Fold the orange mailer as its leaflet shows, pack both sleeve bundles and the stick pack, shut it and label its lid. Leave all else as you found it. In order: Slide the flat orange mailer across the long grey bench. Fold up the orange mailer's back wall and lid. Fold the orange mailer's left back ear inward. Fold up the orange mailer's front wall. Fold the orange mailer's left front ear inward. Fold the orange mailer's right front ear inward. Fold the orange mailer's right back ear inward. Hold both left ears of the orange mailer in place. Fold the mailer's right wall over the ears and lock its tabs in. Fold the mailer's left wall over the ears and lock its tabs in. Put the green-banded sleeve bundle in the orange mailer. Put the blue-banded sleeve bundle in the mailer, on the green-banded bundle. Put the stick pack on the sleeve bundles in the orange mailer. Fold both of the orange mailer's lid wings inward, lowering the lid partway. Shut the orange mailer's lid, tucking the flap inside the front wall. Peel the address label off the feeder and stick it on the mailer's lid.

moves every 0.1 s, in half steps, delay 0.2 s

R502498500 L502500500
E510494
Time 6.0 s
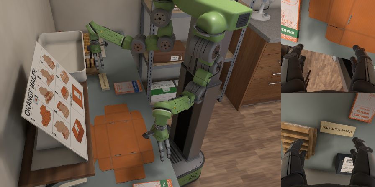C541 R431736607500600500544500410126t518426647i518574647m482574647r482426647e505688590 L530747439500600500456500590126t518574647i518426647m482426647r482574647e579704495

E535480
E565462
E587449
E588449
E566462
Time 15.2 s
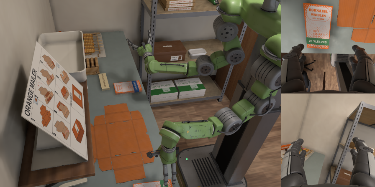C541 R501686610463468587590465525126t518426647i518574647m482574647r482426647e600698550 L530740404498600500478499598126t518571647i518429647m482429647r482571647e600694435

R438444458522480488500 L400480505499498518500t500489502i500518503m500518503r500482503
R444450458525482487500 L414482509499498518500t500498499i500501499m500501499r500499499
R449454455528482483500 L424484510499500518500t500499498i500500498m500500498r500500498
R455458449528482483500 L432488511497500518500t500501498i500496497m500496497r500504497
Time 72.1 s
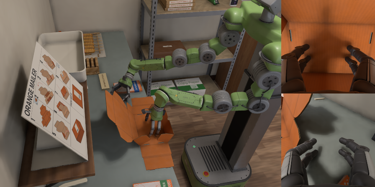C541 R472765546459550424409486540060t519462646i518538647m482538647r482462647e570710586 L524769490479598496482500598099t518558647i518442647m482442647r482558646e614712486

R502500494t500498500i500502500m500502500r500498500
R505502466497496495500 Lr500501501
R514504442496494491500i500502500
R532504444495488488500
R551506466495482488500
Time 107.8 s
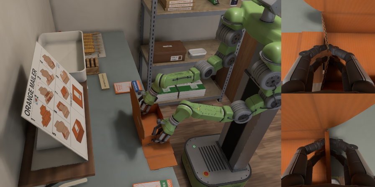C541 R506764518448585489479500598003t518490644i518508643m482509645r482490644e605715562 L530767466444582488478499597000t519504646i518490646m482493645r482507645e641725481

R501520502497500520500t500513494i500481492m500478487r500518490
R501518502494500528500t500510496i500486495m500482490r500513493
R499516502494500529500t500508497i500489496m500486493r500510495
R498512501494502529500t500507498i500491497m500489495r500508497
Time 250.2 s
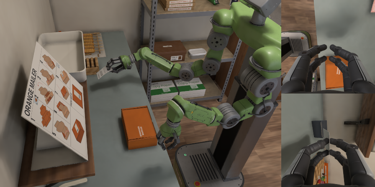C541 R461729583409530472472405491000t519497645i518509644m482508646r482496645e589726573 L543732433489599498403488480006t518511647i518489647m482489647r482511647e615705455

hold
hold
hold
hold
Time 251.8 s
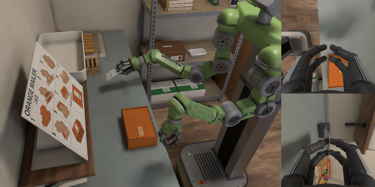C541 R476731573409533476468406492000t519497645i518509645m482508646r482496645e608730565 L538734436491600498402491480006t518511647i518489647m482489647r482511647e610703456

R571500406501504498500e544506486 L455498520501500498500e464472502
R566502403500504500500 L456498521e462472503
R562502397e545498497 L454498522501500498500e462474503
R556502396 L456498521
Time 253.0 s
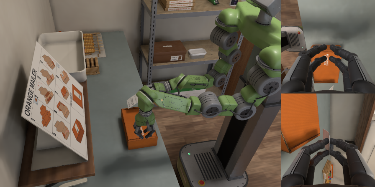C541 R510735511407533482468405493000t519497645i518509644m482508646r482496645e628733565 L509734449499600500402499480006t518511647i518489647m482489647r482511647e583689458

R514518423 L471498514
R506522464 L487496509500500500500
R504530495 L494500534
R501526504501500496500 L489500572
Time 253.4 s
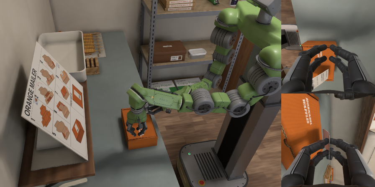C541 R513738492407531481469405494000t519497645i518509644m482508646r482496645e623733561 L502734452501600500402501479006t518511647i518489647m482489647r482511647e577686459

R501522504503500484500 L484504597
R499516504506500473500 L480508603
R498510501508500467500 L481518601
R498506499506500464500 L482522597
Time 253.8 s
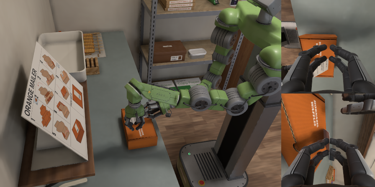C541 R513744493409538481463407493000t519497645i518509644m482508646r482496645e621732559 L499735466501600500402500479006t518511647i518489647m482489647r482511647e574685467

R501502498505498474500 L486540583
L487554571
R504498499501500498500 L493562544
L499554518
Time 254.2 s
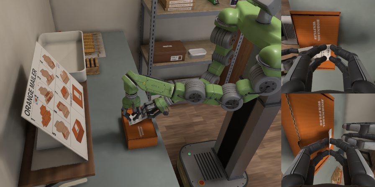C541 R513746493419556483446417488000t519497645i518509644m482508646r482496645e617730556 L495741485501600500402501479006t518511647i518489647m482489647r482511647e571685475

R502498501 L504544501
L503534497
L503522497
hold
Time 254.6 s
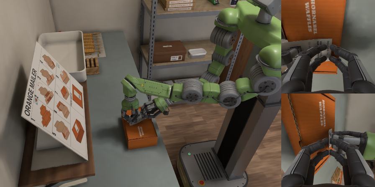C541 R513746493419556483445417488000t519496645i518509644m482508646r482496645e617730556 L494751489500600500402500480006t518511647i518489646m482489646r482511647e570688476

Rr500512493
hold
Lr500502500
Lt500502501r500502501
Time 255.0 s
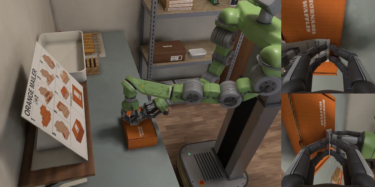C541 R513746493419556483445417489000t519496646i518509644m482508646r482496645e617730555 L494752489499600500402499480004t518510646i518490646m482490646r482510646e570688476

Ri500494497m500491496r500510494 Li500498502r500503501
Rt500501500i500497499m500496499r500504498 Lt500503501m500498502
Rt500499500i500501500m500501500r500499500
Rt500499500r500499500 Lt500503501i500497502
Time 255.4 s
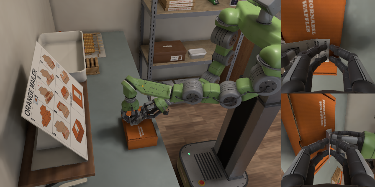C541 R513746493419556483445417489000t519496646i518509644m482508646r482496645e617730555 L494752489499600500402499480003t518510646i518490646m482490646r482510646e570688476

Rt500498500i500502500m500502500r500499500
Rt500498500i500503500m500503500r500498500 Lt500503501
Rt500495500i500505501m500505500r500496500 Li500496502m500497502
Rt500486499i500512501m500510500r500487500
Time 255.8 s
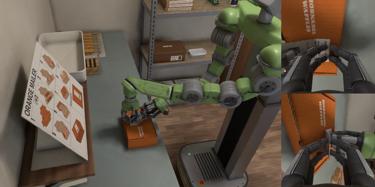C541 R513746493419556483446417489002t519493646i518511644m482510646r482493645e617730555 L494752489499600500402499480003t518510646i518491646m482490646r482510646e570688476

Rt500483499i500512501m500510500r500484500 Lt500504502i500495502m500496502r500503502
Rt500485499i500509501r500484500
Rt500491499i500503501r500489500 Lm500495502
Rt500495500i500502501m500501500r500495501 Li500494502
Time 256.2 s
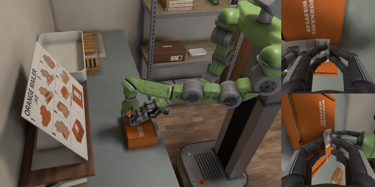C541 R513746493419556483446417489027t519478646i518521645m482519646r482481646e617730555 L494752489499600500402499480004t518510646i518491646m482490646r482510646e570688476

Rt500507499i500491498m500490497r500510498
Rt500516496i500481493m500479492r500523493
Rt500516496 Li500494502m500495502r500504501
Rt500512497i500486495m500485494r500518494 Lt500505502
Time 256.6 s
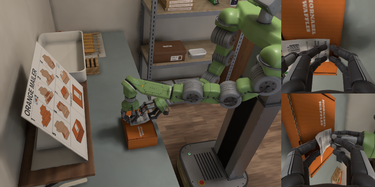C541 R513746493419556483446417489028t519476645i518519645m482516645r482478645e617730555 L494752489499600500402499480004t518510646i518490646m482490646r482510646e570688476

Rt500503500i500496499m500496499r500508497 Lr500505501
R504496499t500503500i500498501m500495500r500508498
Rt500502501i500501502m500496500r500506499
Rt500500501i500504503m500499501r500503500 Lm500495502
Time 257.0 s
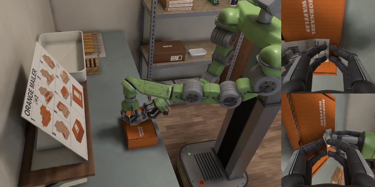C541 R513746493419556483445417489001t519487643i518504640m482504641r482490643e617730555 L493752489499600500402499480005t518510646i518489646m482489646r482511646e570688476

Rt500499501i500506503m500502502r500501500 Lt500506502r500503502
Rt500497501i500507503m500504502r500499500
Rt500497501i500506503m500505502r500498501
Rt500498501i500503502m500503502r500499501
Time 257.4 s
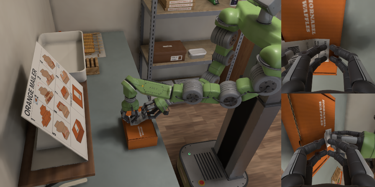C541 R513746493419556483446417489005t519487644i518508643m482505643r482490644e617730556 L494752489499600500402499480005t518511646i518489646m482489646r482512646e570688476

Ri500502501r500499501 Li500495502
Rt500499501m500501501r500498501
Ri500502501m500501501 Lr500502501
hold
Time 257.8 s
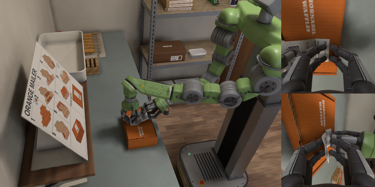C541 R513746493419556483446417489012t519485646i518513645m482509645r482488645e617730555 L494752489499600500402499479007t518511647i518488647m482489647r482512647e570688476

hold
Rt500499500m500501500r500499501 Lt500504502
hold
Ri500501500r500499501 Li500496502
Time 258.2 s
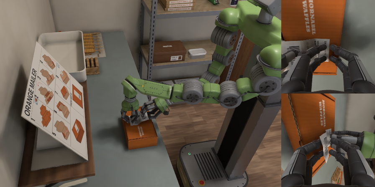C541 R513746493419556483446417489014t519484646i518514646m482510646r482487645e617730555 L494752489499600500402499479007t518512647i518488647m482489647r482512647e570688476

R500502500
hold
Rr500499500 Lr500501501
Li500497502
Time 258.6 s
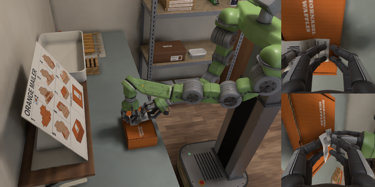C541 R513746493419556483446417489015t519484646i518515646m482510646r482487646e617730556 L494752489499600500402499479007t518511647i518488647m482489647r482512647e570688476

hold
hold
Lm500497501
Lt500503501
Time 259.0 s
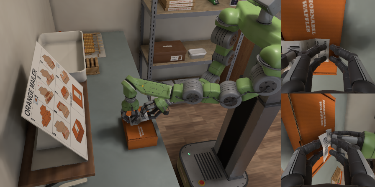C541 R513746493419556483446417489016t519483646i518515646m482510646r482486646e617730556 L494751489499600500402499479007t518511647i518488647m482488647r482512647e570688476

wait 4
R500498500i500501500m500501500r500499500
R500496500t500497500i500504500m500506500r500496500 Li500498501m500498501r500500501
R500496500t500494501i500508501m500511501r500492501
Rt500493500i500509500m500513500r500491500 Lr500500501
